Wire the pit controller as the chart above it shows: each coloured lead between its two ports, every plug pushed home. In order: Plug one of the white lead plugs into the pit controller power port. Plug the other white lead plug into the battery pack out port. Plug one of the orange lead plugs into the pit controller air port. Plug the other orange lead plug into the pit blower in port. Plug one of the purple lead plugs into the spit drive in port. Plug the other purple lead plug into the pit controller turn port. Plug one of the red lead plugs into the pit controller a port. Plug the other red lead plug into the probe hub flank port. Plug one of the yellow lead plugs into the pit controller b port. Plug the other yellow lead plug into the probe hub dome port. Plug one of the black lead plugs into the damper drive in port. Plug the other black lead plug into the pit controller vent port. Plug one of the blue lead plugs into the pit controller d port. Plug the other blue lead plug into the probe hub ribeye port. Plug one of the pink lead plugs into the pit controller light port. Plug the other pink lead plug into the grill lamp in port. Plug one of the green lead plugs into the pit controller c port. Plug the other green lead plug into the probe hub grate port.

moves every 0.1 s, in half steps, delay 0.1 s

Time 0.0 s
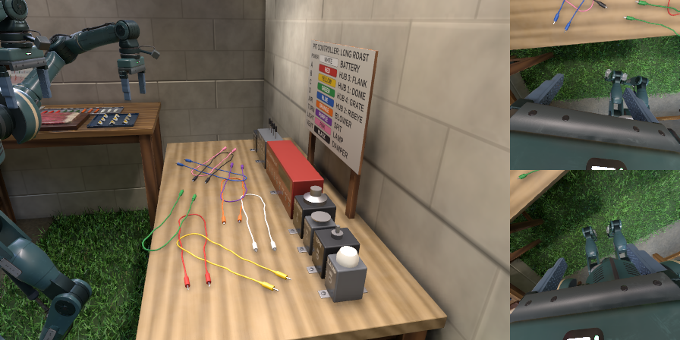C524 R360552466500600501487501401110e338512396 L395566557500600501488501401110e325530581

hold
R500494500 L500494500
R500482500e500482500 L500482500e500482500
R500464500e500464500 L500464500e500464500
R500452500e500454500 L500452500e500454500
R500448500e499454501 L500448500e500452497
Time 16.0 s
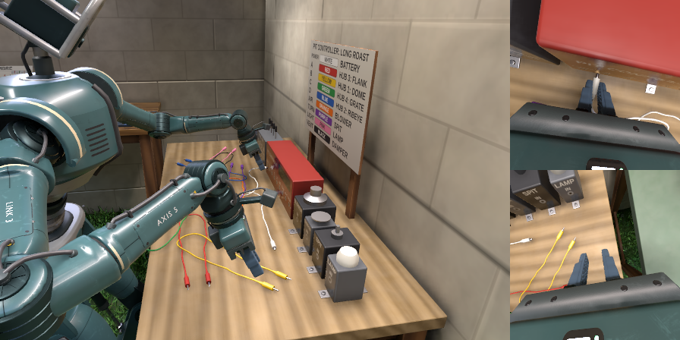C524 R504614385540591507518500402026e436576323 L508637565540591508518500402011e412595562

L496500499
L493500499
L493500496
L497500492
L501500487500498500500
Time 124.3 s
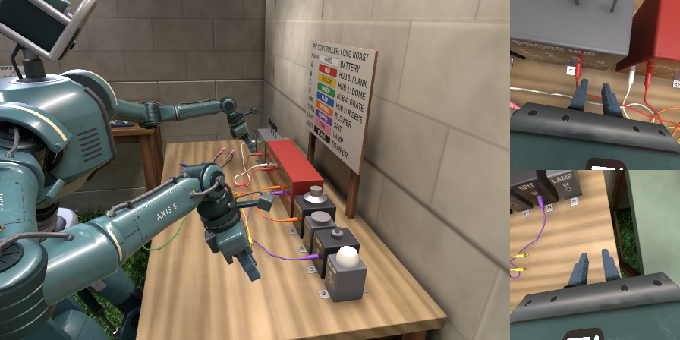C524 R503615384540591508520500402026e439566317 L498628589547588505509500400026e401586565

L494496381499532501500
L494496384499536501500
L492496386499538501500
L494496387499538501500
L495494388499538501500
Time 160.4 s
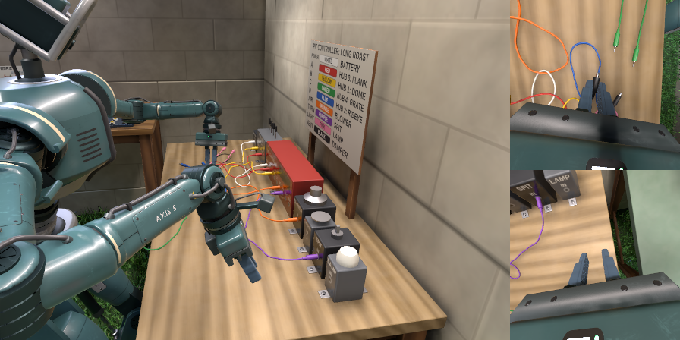C524 R503615383540591508520500402026e439566316 L463630541499594466400500502011e390586566

L553498412497454500500
L551498414497452500500
L550500415499450499500
L550498415499450499500
L548498417499450499500
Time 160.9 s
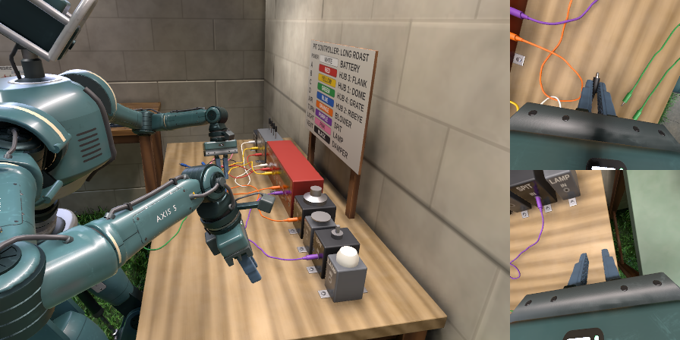C524 R503615383540591508520500402026e439566316 L475629520513594467407500463011e399593561

L548498417497450500500
L547498418497450500500
L547498418499450499500
L547498418498450496500
L548498417497450497500
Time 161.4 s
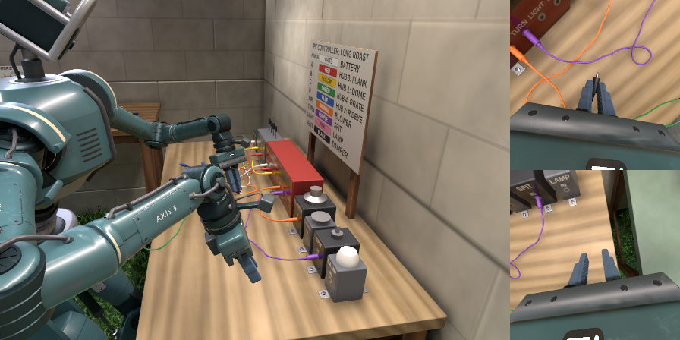C524 R503615383540591508520500402026e439566316 L488629497527593475433500426011e414601549

L550498418499452499500
L550500418499452499500
L550498415499454499500
L551498414500456497500
L551498414500458497500
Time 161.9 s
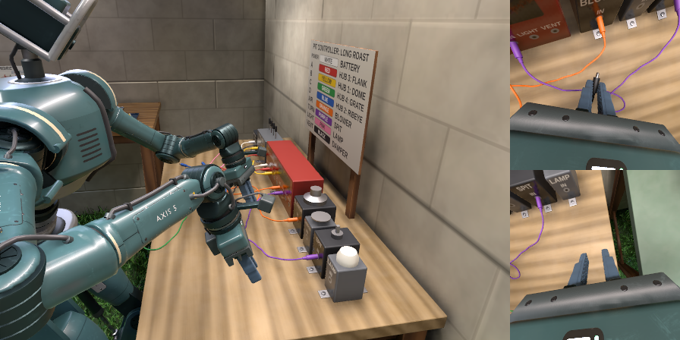C524 R503615383540591508520500402026e439566316 L503629473538592490476500403011e433606522

L553498412500458497500
L555498412499462499500e549470395
L560502413499464499500e545460394
L563520433500470497500
L561536456500478497500
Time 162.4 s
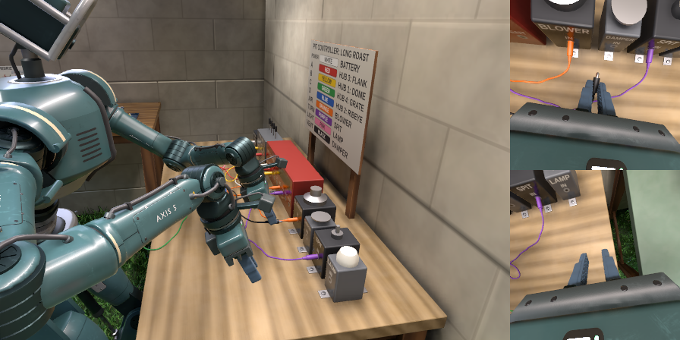C524 R503615383540591508520500402026e439566316 L517629451540592503509500400011e444600499

L550536482
L535526498
L519514504
L506506503500500500500
hold
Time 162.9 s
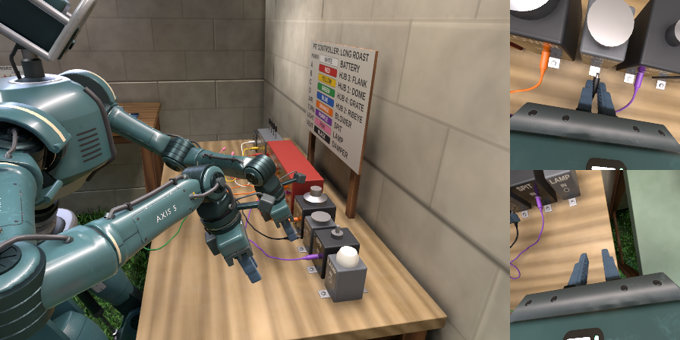C524 R503615383540591508520500402026e439566316 L528637446540591507519500402011e447594486

hold
hold
hold
hold
hold
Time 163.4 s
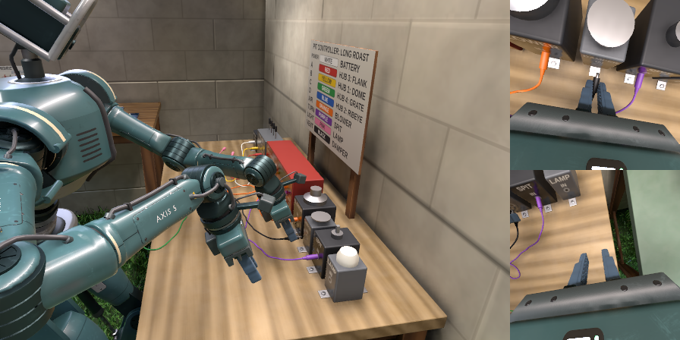C524 R503615383540591508520500402026e439566316 L528637446540591508519500402011e447594486

hold
hold
hold
L501500501
L510504504500498500500
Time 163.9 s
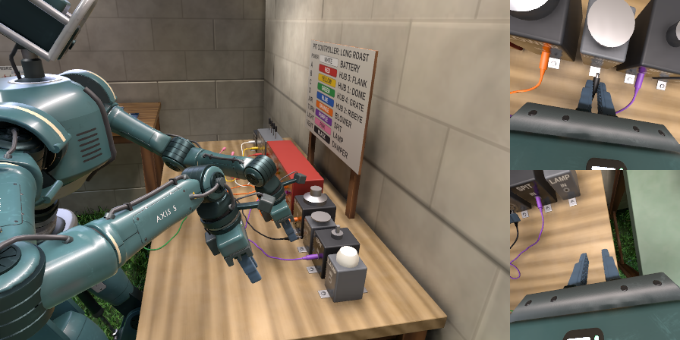C524 R503615383540591508520500402026e439566316 L528637446540591508519500402011e447594486

L516506507500496500500
L514504505
L510502504
L511500502
L514500502
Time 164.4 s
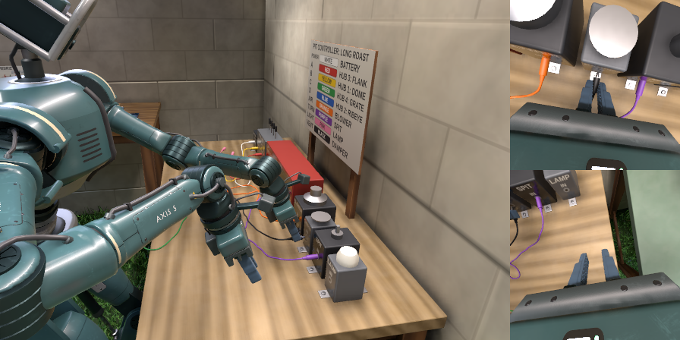C524 R503615383540591508520500402026e439566316 L531638447540591509521500402011e448592485

L516500504
L519500504
L523500505
L526500508
L526498508
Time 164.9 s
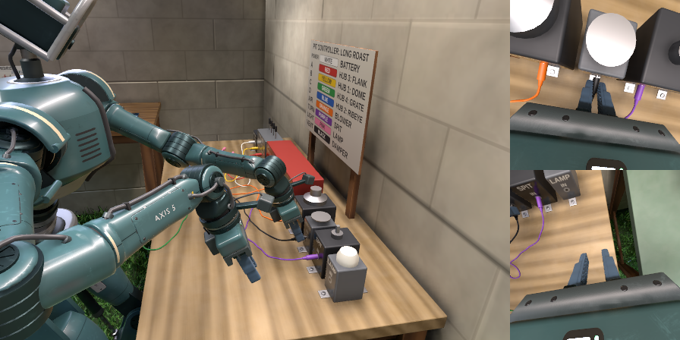C524 R502615383540591508520500402026e439566316 L533638447538592508521500402011e449588481

L521498506
L510498504
L501498501
L500498503
hold
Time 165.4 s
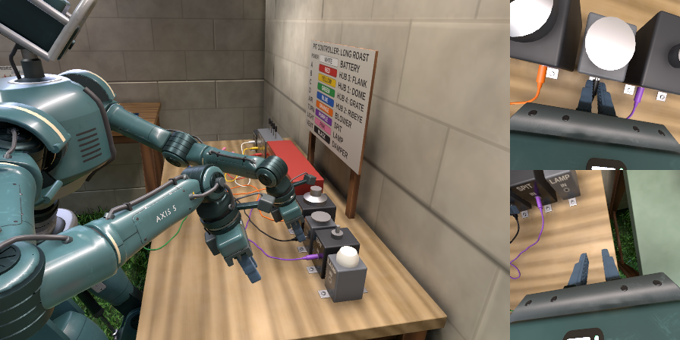C524 R503615383540591508520500402026e439566316 L534638448539592508521500402011e449589482

hold
hold
hold
hold
L501494501
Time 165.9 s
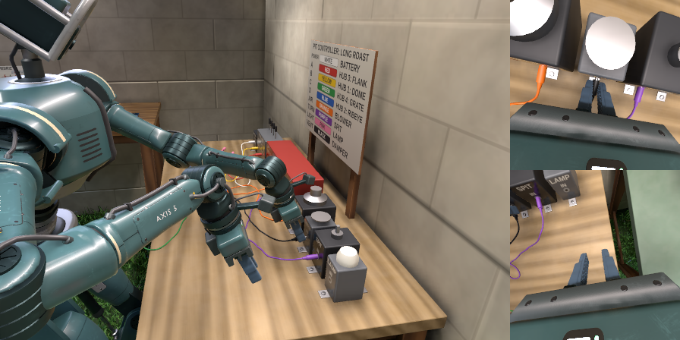C524 R503615383540591508520500402026e439566316 L534638448539592508521500402011e448590482

hold
L506492503
L510494504
L520494505
L526494508
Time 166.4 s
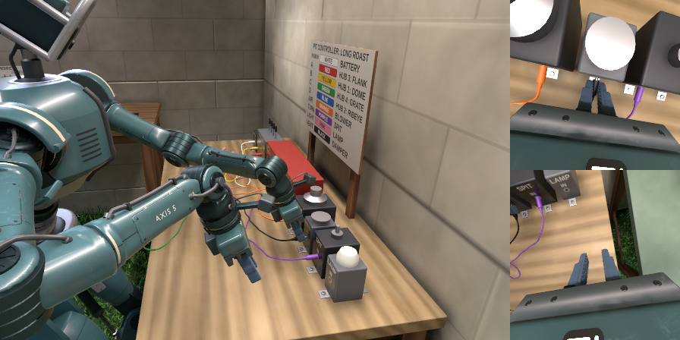C524 R503615383540591508520500402026e439566316 L534638448538592508521500402011e449588482

L526494508
hold
L506496503
L499496501
L496498502
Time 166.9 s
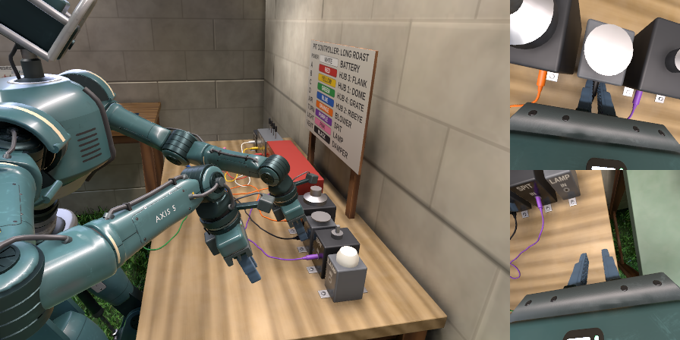C524 R503615383540591508520500402026e439566316 L535637448539592508521500402011e449587480

hold
hold
hold
hold
L499498501500498500510
L499498501500498500507
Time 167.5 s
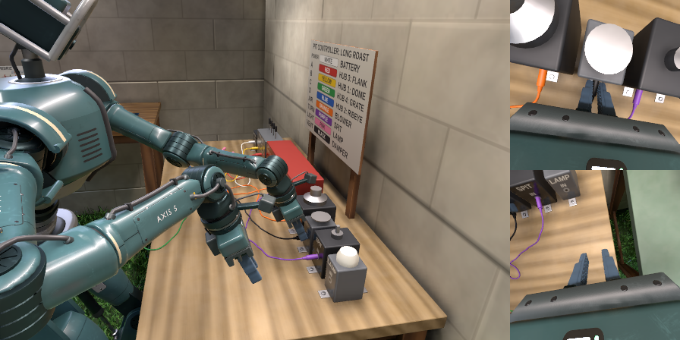C524 R503615383540591508520500402026e439566316 L535637448540591508521500402013e449589482

hold
hold
hold
L499504499501502501500
L496506499
L496504499499502501500
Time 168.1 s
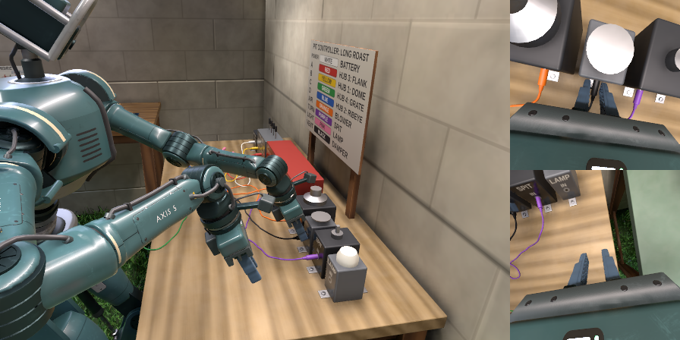C524 R503615383540591508520500402026e439566316 L535638448540591509520500402018e449589482

hold
hold
hold
L500502500500500500482
hold
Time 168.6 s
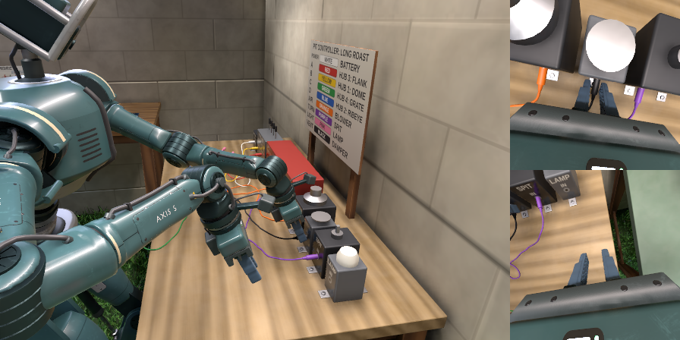C524 R503615383540591508520500402026e439566316 L534638448539592508520500402018e449589482

L500500500
hold
hold
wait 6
L501500501
L510500504
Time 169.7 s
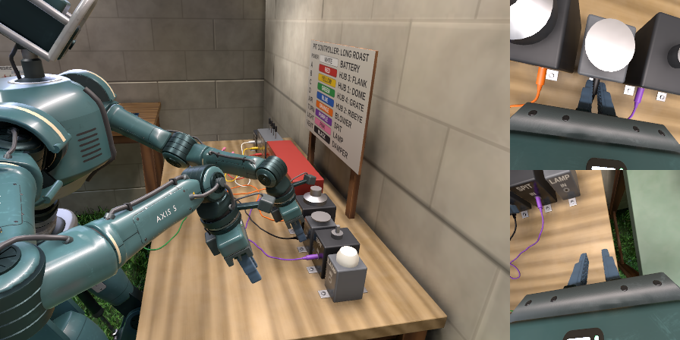C524 R503615383540591508520500402026e439566316 L534638448539592507519500402011e449589482

L517500505
hold
hold
L507500504
L496500502
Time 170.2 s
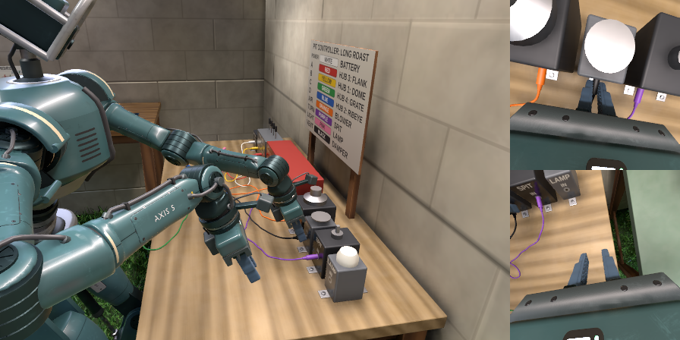C524 R502615383540591508520500402026e439566316 L534638448537592507520500402011e449587480

L494500500501500496500
hold
hold
hold
R489500514 L499500501
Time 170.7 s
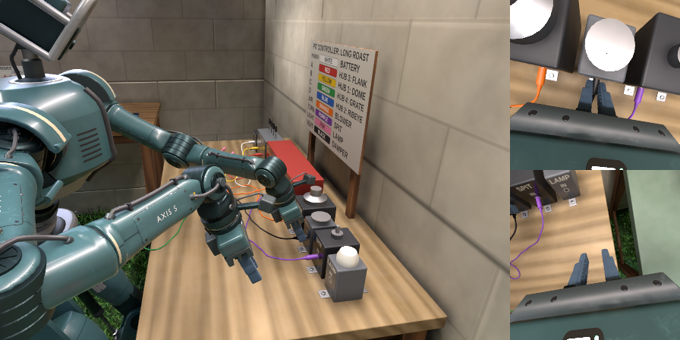C524 R503616383540591508520500402026e439566316 L534638448540591508520500402011e448590483

R478502529500496500500 L501500501501500501515
R465504546500480500500
R456506558500460500500 L500496500
R455506559500444500500 L489484498
R458504554500436500500 L476470502
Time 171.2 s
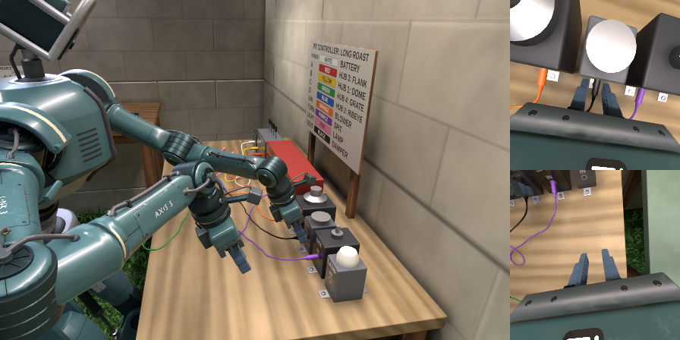C524 R496616392539591513534500406026e441567317 L534638448540591508520500402026e449589482

R462504552500434500500 L460458525e492528561
R465504549501432501500 L444454554e486538585
R469504548501430501500 L436466583499498501500e473544601
R470504546500430500500 L433480597e463544606
R472504545500432500500 L432488604
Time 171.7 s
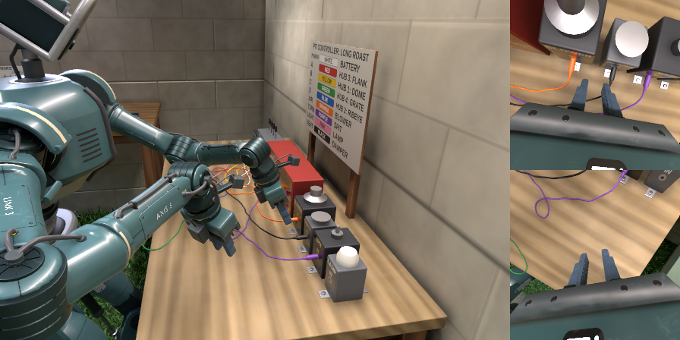C524 R486618405523591533582500443026e443568319 L523628458540591508520500402026e445597499

R474504545500430500500 L432488607
R476502543501430499500e533504529 L434488605
R474504545501430499500 L434488605
R474504545500432500500 L434488605
R475504547500432500500 L432488607
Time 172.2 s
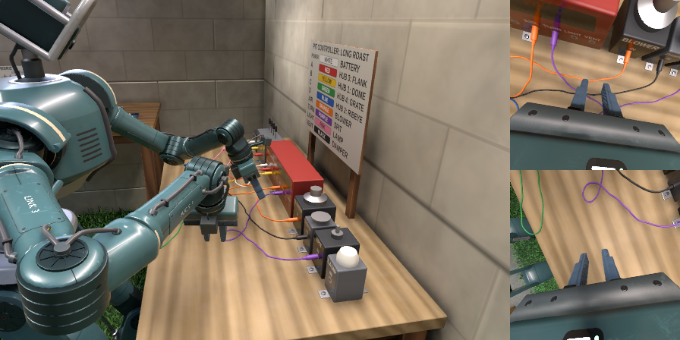C524 R479619419496591541599500511026e454571328 L503623488540591508520500402026e428606530

R475504547500432500500 L434488605
R473504549500432500500 L432486607500502500500
R473504549500434500500 L434486605
R470504552500434500500 L434488605
R469504553501436499500e541504579 L438490598e409464571
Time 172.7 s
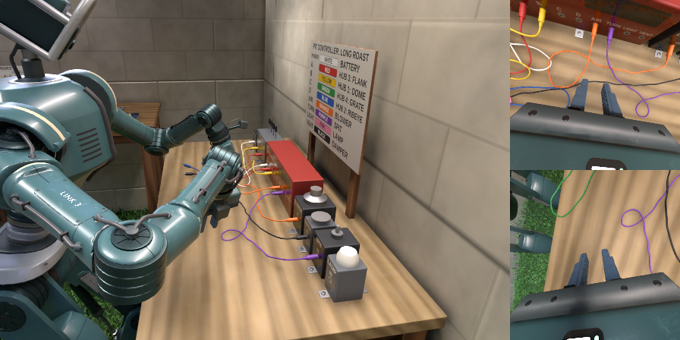C524 R472620431474591532578500562026e464575342 L487620514541591508519500402026e411605547

R468504555501438499500e536500584 L445490588e414460559
R465504558500440500500 L459490566
R461506562500444500500 L476494540
R459506563500452500500 L488498519
R461504559501462499500
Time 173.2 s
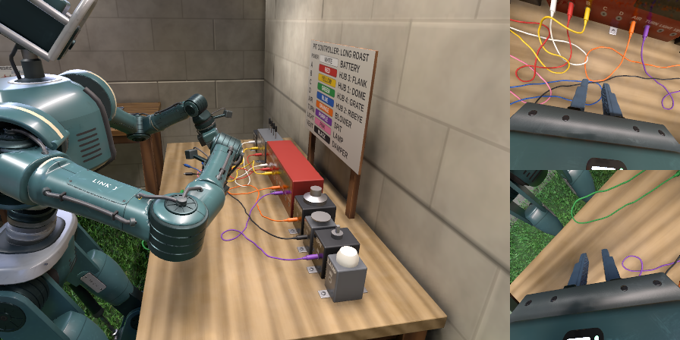C524 R463621446461591513532500595026e473576365 L474617533540591508519500402026e392597561

R469504548501478499500 L500500500
R477502533
R488502516500500500500
R497500506
hold
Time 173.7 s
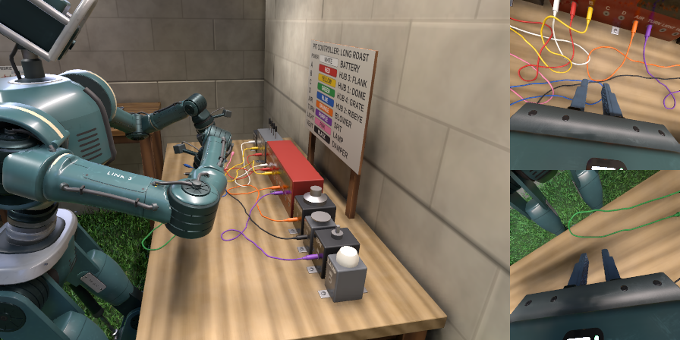C524 R456622457460591505513500599026e475577380 L474617534540591508519500402026e391596561

R500500500
hold
B500502500
B500505500
B500508500
B500510500
